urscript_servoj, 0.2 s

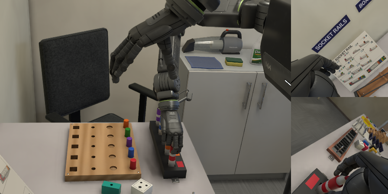R joints 85 43 -127 113 93 -22 -37, 366 -83 97, 0 -2 -100, -8 100 -2, 28, tips 12 19 104, 20 59 105, 5 59 105, -8 35 53, -18 32 48. L joints -23 132 35 106 102 -55 45, 530 267 486, 0 0 -100, -100 0 0, 81, tips 13 10 103, 18 -89 104, 3 -90 105, -11 -90 102, -24 -88 86. Torso joints 828. Base. Camera 621 836 720, -15 -89 -43, -99 13 7
servoj([1.4838, 0.7450, -2.2109, 1.9719, 1.6215, -0.3900, -0.6421]) # right
rq_move(168) # right
set_thumb([0.012, 0.019, 0.104]) # right
set_index([0.020, 0.059, 0.105]) # right
set_middle([0.005, 0.059, 0.105]) # right
set_ring([-0.008, 0.035, 0.053]) # right
set_little([-0.018, 0.032, 0.048]) # right
servoj([-0.4044, 2.3014, 0.6056, 1.8566, 1.7878, -0.9572, 0.7793]) # left
rq_move(0) # left
set_thumb([0.013, 0.010, 0.103]) # left
set_index([0.018, -0.089, 0.104]) # left
set_middle([0.003, -0.090, 0.105]) # left
set_ring([-0.011, -0.090, 0.102]) # left
set_little([-0.024, -0.088, 0.086]) # left
set_torso([0.828])
set_base([0.000, 0.000, 0.0000])

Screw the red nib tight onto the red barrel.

servoj([1.3726, 0.6748, -2.0157, 1.7943, 1.9944, -0.7959, -1.3992]) # right
rq_move(169) # right
set_ring([-0.008, 0.035, 0.054]) # right
set_little([-0.017, 0.032, 0.048]) # right
servoj([-0.4056, 2.3005, 0.6054, 1.8556, 1.7883, -0.9566, 0.7776]) # left
set_base([0.000, 0.000, 0.0004])
